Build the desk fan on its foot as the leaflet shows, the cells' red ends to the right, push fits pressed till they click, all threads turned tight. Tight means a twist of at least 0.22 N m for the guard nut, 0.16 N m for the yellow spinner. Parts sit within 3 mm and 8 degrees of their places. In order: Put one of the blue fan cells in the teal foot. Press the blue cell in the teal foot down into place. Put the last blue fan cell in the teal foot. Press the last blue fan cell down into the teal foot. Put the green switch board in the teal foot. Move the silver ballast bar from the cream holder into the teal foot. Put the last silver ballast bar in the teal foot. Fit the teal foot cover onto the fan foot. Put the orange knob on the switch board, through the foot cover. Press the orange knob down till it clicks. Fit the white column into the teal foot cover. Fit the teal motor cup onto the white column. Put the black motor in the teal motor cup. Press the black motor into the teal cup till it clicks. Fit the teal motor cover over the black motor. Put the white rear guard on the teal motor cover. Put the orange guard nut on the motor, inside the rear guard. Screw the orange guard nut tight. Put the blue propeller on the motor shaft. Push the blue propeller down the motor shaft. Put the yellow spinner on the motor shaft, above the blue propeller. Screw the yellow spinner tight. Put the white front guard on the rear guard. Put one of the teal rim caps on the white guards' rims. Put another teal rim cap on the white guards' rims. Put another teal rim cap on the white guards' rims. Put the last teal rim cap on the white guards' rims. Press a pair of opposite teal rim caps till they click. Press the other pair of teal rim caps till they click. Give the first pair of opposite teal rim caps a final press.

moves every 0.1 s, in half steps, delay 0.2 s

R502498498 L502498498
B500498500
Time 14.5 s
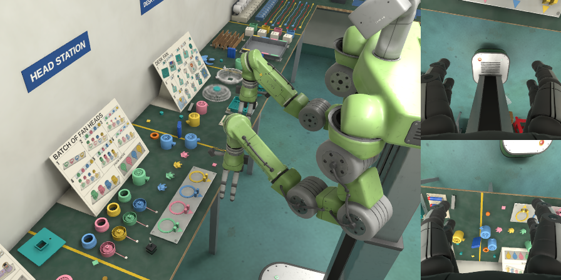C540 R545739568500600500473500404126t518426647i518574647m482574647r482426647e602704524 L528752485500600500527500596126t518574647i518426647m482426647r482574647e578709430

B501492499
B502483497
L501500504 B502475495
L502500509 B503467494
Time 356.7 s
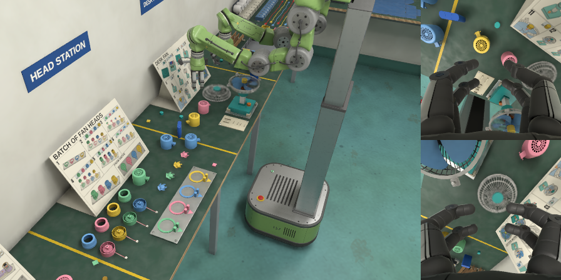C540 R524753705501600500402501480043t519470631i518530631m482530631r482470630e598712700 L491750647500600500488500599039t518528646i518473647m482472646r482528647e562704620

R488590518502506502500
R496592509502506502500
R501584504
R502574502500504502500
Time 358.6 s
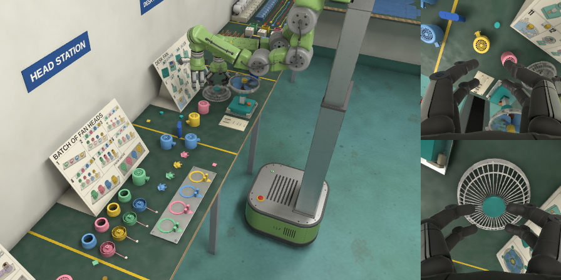C540 R519789711501600500401501487043t519470631i518530631m482530631r482470630e595719702 L491750647500600500488500599039t518528646i518473647m482472646r482528647e562704620

R495538495500502502500
R498530498
R502516498
hold
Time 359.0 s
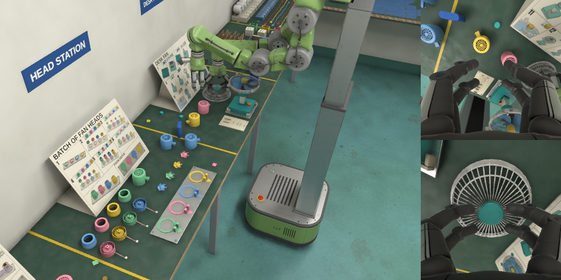C540 R518795710500600500401500488043t519470631i518530631m482530631r482470630e594719702 L492750647500600500488500599039t518528646i518473647m482472646r482528647e562704620

hold
Rt500505500i500497500m500497500r500503500
R502500500t500507500i500495500m500495500r500505500
Ri500495500m500495500
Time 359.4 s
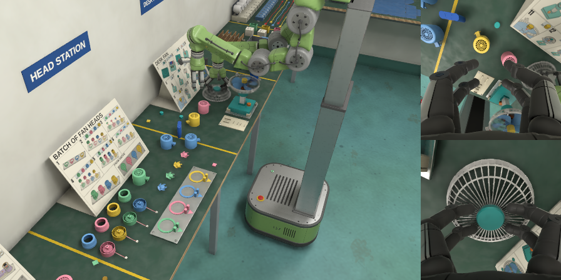C540 R518797710500600500401500488043t519470631i518530631m482530631r482470630e594719702 L492750647500600500488500599039t518528646i518473647m482472646r482528647e562704620

Ri500495500m500495500r500505500
Ri500495500m500495500r500505500
Ri500495500m500495500
Rt500501500i500495500m500495500r500505500
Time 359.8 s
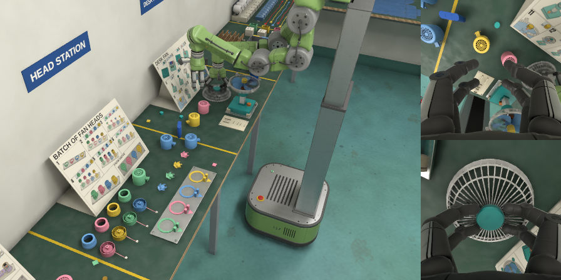C540 R518797710499600500401499488032t519477631i518525631m482525631r482475630e594719702 L491750647500600500488500599039t518528646i518473647m482472646r482528647e562704620

Rt500503500i500495500m500499500r500499500
Rt500499500i500499500r500501500
Rt500501499i500496498m500496498r500505498
Rt500504497i500492496m500491496r500510496
Rt500506497i500489495m500489495r500512495
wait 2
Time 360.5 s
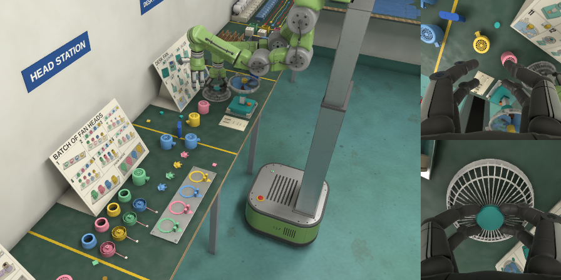C540 R518797710500600500401500488027t519478630i518521630m482521630r482477630e593719702 L491750647500600500488500599039t518528646i518473647m482472646r482528647e562704620

R504474501500498500500
R504446501
R500422500500496500500
R502408498500496500500
R503396496500494500500
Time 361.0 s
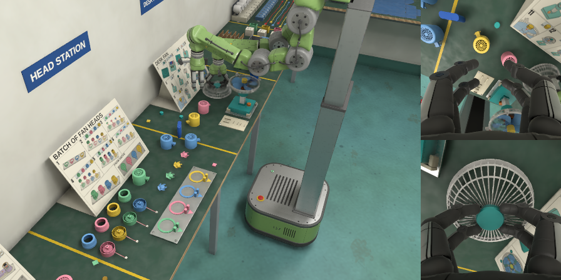C540 R518790710500600500401500487027t519478630i518521630m482521630r482477630e595719702 L491750647500600500488500599039t518528646i518473647m482472646r482528647e562704620

R503390495500492500500
R503390495500492498500
R504390493500492498500
R505390487500492498500
